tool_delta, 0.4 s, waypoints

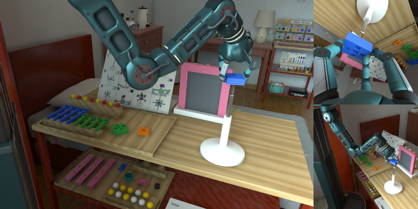R 243 248 778, 2 90 44, -99 -3 11, 41, tips 0 -63 154, 10 6 154, -10 6 153. Base. Camera 1340, 1 42 91, 100 -3 0

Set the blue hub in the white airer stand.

R525498551500500500485t500523499i494496497m507496496 B500500500
